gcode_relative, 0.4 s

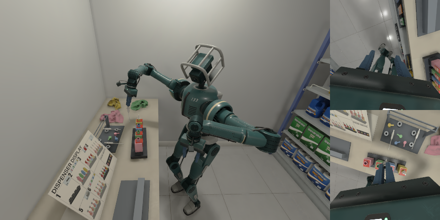R 491 -198 366, 26 2 -97, 10 -100 0, 7. L 327 334 283, -1 1 -100, 54 -84 -1, 56. Base. Camera 726 766 883, -42 -76 -50, -88 46 4

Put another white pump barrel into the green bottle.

T1 G91 G1 X-49.8 Y55.8 Z-31.1 A0.0 B-0.4 C4.0 S0.5
